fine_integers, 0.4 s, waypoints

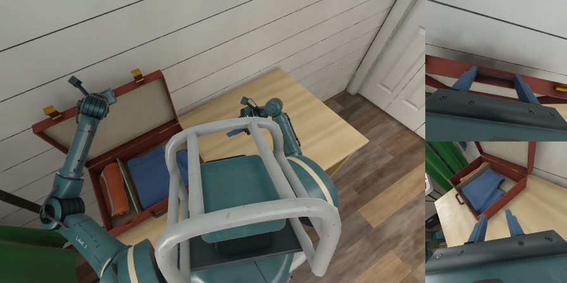R 439 -221 238, 36 73 -58, 87 -49 -8, 40. L 688 182 451, 85 2 -52, 3 -100 0, 80. Base. Camera -42 47 1006, 51 -19 -84, -48 -87 -9
43919,-22078,23791,-20990,-11662,-10191,4032,68846,18238,45068,-27314,-358,-15258,8000,0,0,0

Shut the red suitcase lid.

43907,-22065,23786,-20997,-11660,-10192,4032,63678,18138,44267,-27435,-258,-15176,6090,1,-9,1
